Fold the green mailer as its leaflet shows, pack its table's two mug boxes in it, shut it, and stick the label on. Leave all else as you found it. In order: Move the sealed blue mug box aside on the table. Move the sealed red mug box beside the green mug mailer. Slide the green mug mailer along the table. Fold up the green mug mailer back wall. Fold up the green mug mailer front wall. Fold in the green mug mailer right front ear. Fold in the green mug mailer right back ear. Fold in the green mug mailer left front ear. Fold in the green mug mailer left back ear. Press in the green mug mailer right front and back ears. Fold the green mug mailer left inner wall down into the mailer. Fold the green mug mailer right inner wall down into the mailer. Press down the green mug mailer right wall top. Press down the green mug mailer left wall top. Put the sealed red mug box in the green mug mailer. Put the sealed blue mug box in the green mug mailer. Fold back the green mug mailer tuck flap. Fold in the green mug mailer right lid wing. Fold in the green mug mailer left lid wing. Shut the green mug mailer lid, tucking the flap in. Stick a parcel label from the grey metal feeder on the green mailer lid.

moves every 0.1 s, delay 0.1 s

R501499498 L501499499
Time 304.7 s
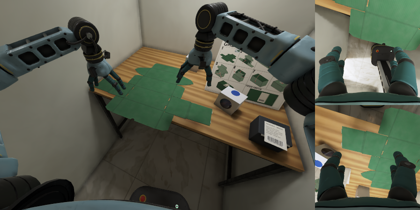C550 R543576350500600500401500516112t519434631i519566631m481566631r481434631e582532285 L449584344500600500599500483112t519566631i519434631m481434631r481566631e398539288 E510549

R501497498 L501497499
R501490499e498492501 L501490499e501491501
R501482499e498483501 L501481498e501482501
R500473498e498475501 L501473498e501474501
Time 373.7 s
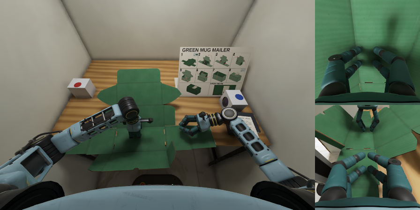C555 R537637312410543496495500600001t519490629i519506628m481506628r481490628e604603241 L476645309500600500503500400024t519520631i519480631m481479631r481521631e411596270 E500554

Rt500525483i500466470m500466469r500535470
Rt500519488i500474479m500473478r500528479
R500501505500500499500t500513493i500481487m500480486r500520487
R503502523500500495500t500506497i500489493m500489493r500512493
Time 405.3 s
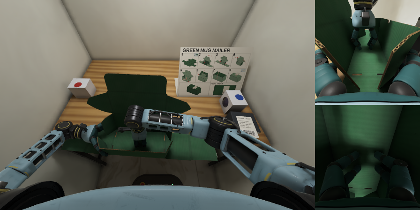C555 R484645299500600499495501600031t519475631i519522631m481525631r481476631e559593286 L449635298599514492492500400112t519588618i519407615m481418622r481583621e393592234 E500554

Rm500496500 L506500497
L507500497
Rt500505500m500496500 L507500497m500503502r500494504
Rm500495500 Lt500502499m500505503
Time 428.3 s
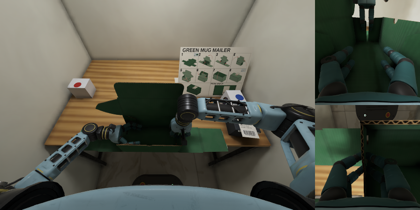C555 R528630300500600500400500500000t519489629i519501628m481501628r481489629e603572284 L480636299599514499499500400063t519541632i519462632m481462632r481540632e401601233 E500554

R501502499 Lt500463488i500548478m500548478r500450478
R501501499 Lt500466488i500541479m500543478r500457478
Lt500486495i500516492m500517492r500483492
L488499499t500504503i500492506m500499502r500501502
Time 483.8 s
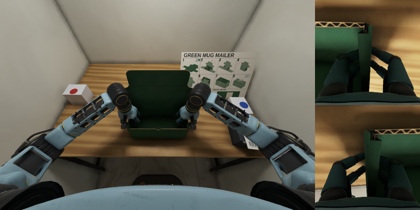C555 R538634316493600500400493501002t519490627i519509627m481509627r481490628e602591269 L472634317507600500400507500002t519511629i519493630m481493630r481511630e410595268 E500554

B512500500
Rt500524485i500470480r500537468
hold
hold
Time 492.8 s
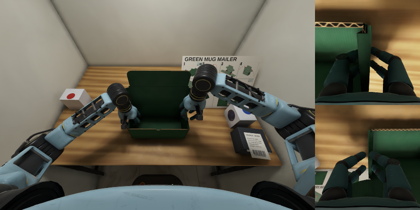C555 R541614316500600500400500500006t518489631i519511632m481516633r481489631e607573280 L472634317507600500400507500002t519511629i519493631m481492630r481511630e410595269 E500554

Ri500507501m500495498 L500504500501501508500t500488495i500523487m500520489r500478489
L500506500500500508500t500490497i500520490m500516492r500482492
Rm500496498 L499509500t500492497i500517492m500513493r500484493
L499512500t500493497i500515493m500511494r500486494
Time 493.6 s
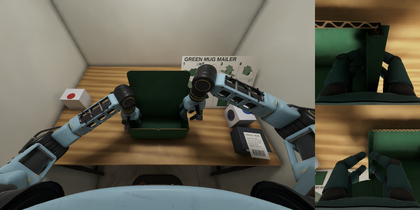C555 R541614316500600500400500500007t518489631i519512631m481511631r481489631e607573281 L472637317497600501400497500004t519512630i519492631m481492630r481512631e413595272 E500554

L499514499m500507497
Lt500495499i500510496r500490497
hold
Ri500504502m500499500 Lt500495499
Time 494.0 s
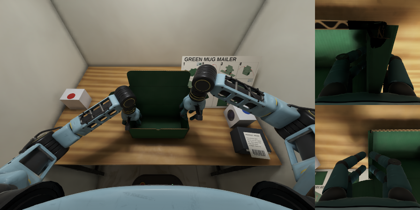C555 R541614317500600500400500500006t518489631i519512631m481510631r481489631e606573281 L472638318497600501400497501005t519513630i519492631m481492630r481513631e413596272 E500554

Ri500504501
Lm500506498
Rm500500499 Lt500497499i500505498m500503499r500495498
Lt500499500i500499500m500499500r500500499
Ri500503502 Lt500502500i500498500m500498500r500502500
Lt500504500i500496500m500496500r500504500
Rm500500501 Lt500511500i500485500m500488500r500510500
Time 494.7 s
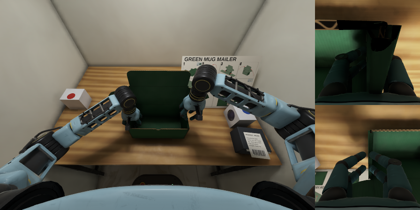C555 R541614317500600500400500500006t518489631i519512631m481510630r481489631e606573281 L472638318497600501400497501009t519515631i519490631m481490630r481515631e413596272 E500554

Ri500503501m500501501 Lt500518500i500479500m500481501r500517500
Lt500513500i500483500m500483501r500513500
hold
Ri500502501 Lt500501500
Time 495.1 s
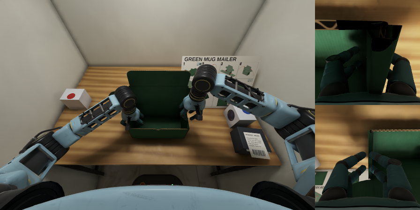C555 R541614317500600500400500500006t518489631i519512631m481511631r481489631e606573281 L472638318497600501400497501043t519530631i519471631m481473631r481529631e413596272 E500554

hold
L498503499
L498489500500500498500m500499500
L498474501500500497500e490486508
L499461501e487476515
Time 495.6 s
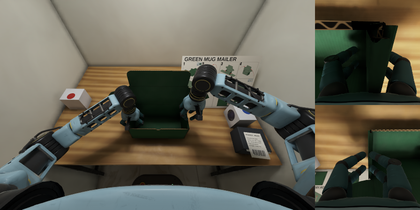C555 R541614316500600500400500500006t518489631i519512631m481510631r481489631e607573280 L472637317497600500400497501044t519530631i519470631m481471631r481530631e413595272 E500554

Rm500502501 L499456500500501498500e486469520
Ri500502501 L500455499e488467520
L498457499e488465519
L494459499e486463515
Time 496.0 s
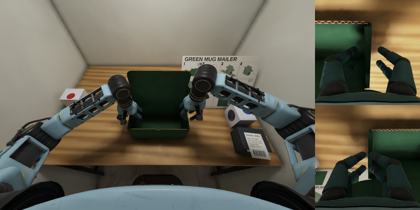C555 R541614316500600500400500500006t518489631i519511631m481510631r481489631e607573280 L472621317500600501400500501044t519530631i519470631m481470631r481530631e408583278 E500554

L492468499e488469510
Rm500503501 L494481499
Ri500501501
hold
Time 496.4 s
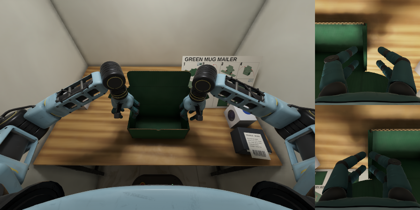C555 R541614316500600500400500500006t518489631i519511631m481510631r481489631e607573280 L469612317500600501400500501044t519530631i519470631m481470631r481530631e405576281 E500554

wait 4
Rm500503502
Rm500504502
hold
hold
Lt500488500i500512500m500512500r500488500
hold
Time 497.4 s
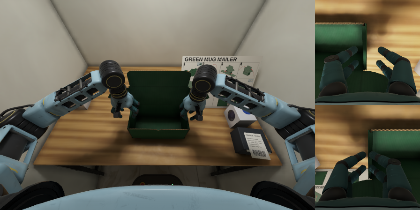C555 R541614316500600500400500500006t518489631i519511631m481510631r481489631e607573280 L469612317500600500400500502041t519528631i519472631m481472631r481528631e405576281 E500554

Lt500488500i500513500m500512500r500487500
Lt500489500i500512500m500512500r500488500
Lt500492497i500513495m500513496r500487495
Lt500496500i500505500m500504500r500495500
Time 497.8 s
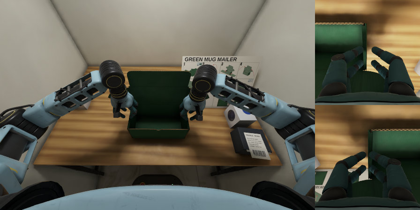C555 R541614316500600500400500500006t518489631i519511631m481510631r481489631e607573280 L469612317500600500400500502010t519513631i519487631m481487631r481513631e405576281 E500554

Lt500492497i500513495m500512495r500488495
Rm500505502 Lt500483492i500525486m500524486r500475486
Ri500500501 Lt500498500i500504499m500504499r500497499
Rm500505501 Lt500498499i500505498m500506498r500495498
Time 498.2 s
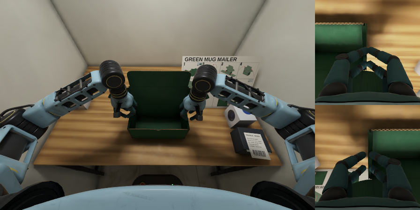C555 R541614316500600500400500500006t518489631i519511631m481511631r481489631e607573280 L469612317500600500400500502000t519507628i519496628m481494628r481505628e405576281 E500554

Ri500501500 L501502499t500505502i500495502m500495502r500504502
Ri500501500 L501505499t500502501i500498501m500499501r500501501e499497501
Ri500501500m500501500 L501507499t500503502i500493503m500495503r500505503e498495501
Rm500497500 L500507500i500495502r500504502e497494501
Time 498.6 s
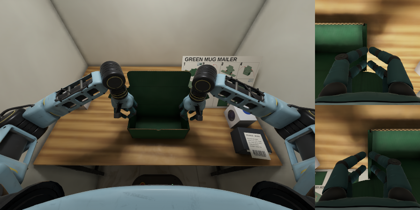C555 R541614316500600500400500500005t518489631i519511631m481515632r481489631e607573280 L470613317500600500400500502002t519511630i519493629m481491630r481508630e404575281 E500554

Rm500497499 L500506500t500500501e498496500
Rm500497499 L500507499m500499500r500501500e499499500
Rm500497499 L500507499
Rm500497499 L500508499
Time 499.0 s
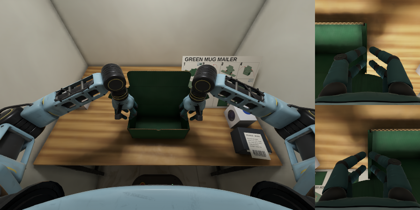C555 R541614316500600500400500500005t518489631i519511631m481513631r481489631e607573280 L470615317501600501400501502005t519511631i519490630m481490630r481511631e403574281 E500554

Ri500501501 L499510500
Rm500497499 L498512500i500498502m500498501
L498512500i500497503m500497502
Li500495504
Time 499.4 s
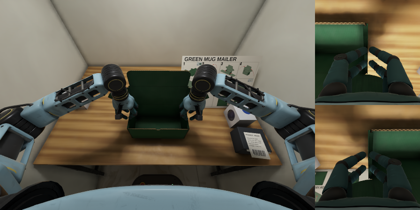C555 R540614316499600500400499500006t518489631i519512631m481511631r481489631e606573281 L470615318501600501400501502002t519511631i519492629m481492629r481511631e403574281 E500554

Lm500495503
Li500493505m500494504
Ri500499500m500499500 Li500492505m500493504
Li500491505m500492504
Ri500498500 Li500490506m500491505
Li500489506
R500497501t500488500i500511501m500512501r500489500 L497504499t500512500i500475505m500477504r500512500
R501487501t500476500i500526500m500528500r500477500 L497490499t500524500i500459502m500461501r500524500
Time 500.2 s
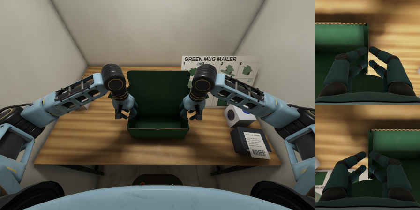C555 R540614317499600500400499500006t518489631i519512631m481510631r481489631e606573281 L470615318501600501400501502003t519511631i519492630m481492630r481511631e403574282 E500554

R512478499501500500500t500467500i500543497m500539499r500466500 L486480497501494502500t500534500i500442496m500444496r500534500e490482499
R531474493504500500500t500463499i500541498m500540499r500461499 L467475494503483503500t500538500i500451494m500454495r500539500e475476487
R548476487506500500500t500470499i500530499m500531499r500467499 L448479488504473504500t500530499i500474496m500474497r500533499e463475472
R557478485507500500500t500481499 L438484486504468504500i500493500m500492500r500521499
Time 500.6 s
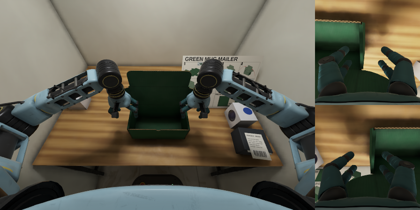C555 R545608315499600501400499500073t518457632i519546631m481544632r481459632e610570277 L465610316499600502400500494084t519544632i519444631m481445631r481541632e400569278 E500554

R560482490507499499500 L434486487504467504500i500502502m500501502
R562487498506499499500i500502500 L433487489504466505500
R563493506506499499500m500501500 L433488493504466505500
R563497511506500499500 L434489500504466505500i500501501r500501500
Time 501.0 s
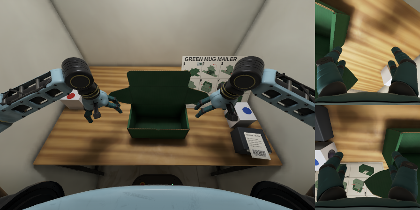C555 R565602313499599510400499499108t518438631i519562631m481562631r481439631e625561261 L443605313494600506410497457109t519562631i519437630m481437631r481561631e386562265 E500554

R562500514506500499500 L437492512504468505500
R562501517506500499500 L442496526503471504500i500501500
R562502518506499499500 L446499539503473504500
R562502518506499500500 L450501546503475504500
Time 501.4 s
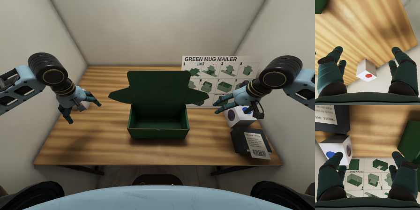C555 R587602318499599517400499499108t518438631i519562631m481562631r481438631e631552246 L421602316487599506433496426108t519562631i519437631m481438631r481562631e380556254 E500554

R562502517506500500500 L451501548504475504500
R562501517506500499500 L452502548504476504500
R550501513505500499500 L452501548504476504500
R530500508 L453502549504476504500
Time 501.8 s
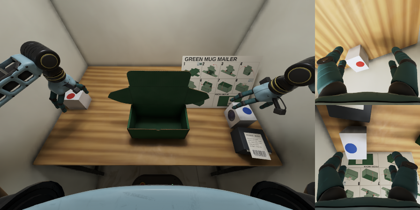C555 R608602325499597523400499498108t518438631i519562631m481562631r481438631e632547238 L404602332482598504459496409107t519562631i519438631m481438631r481562631e383559260 E500554

R512500503 L453502549504476504500e523500537
L453502549504477504500
L461501539504481504500
L477500523
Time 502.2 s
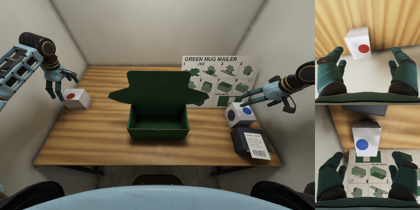C555 R616602327499597526400500498108t518438631i519562631m481562631r481438631e632546237 L387603349478597501487498401107t519562631i519438631m481438631r481562631e391559273 E500554

L491500509502495503500
L498500501501499502500
hold
L500500499
